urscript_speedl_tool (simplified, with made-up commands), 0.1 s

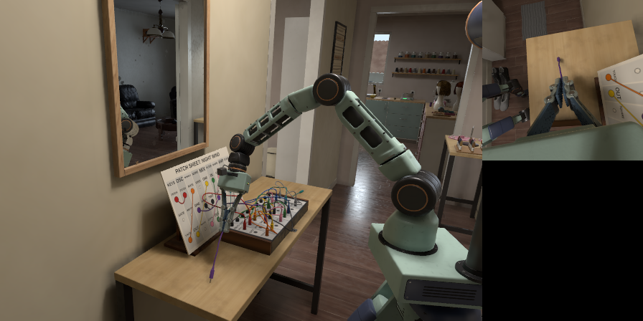R -36 516 1010, -18 88 -45, -94 -1 35, 3. Base. Camera 1450, 1 28 96, 100 -3 0

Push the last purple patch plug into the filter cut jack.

speedl(in_tool([-0.148, -0.005, 0.054, 0.01, -0.46, 0.00]), a=5)
rq_move(255)
set_base([0.000, 0.000, 0.00])
